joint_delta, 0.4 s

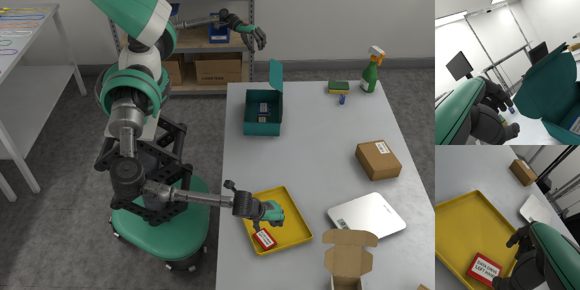R joints 31 81 -32 82 110 -53 -48, 498 -481 844, 0 0 -100, 83 56 0, 36, tips 15 11 124, 15 82 126, 6 43 74, -10 40 66, -21 39 59. L joints -23 61 38 108 -56 47 130, 476 377 978, 41 -44 -80, -70 40 -59, 28, tips 15 -25 125, 21 -68 125, 4 -68 126, -13 -69 121, -27 -71 109. Torso joints 225. Base. Camera 440 -1217 1917, -8 71 -70, 100 5 -6

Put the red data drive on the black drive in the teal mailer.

R481460491460492524460502t500499500i500502500m500500499r500500500l500501499 L500500500500500501500499r500499500l500500500 B500500500
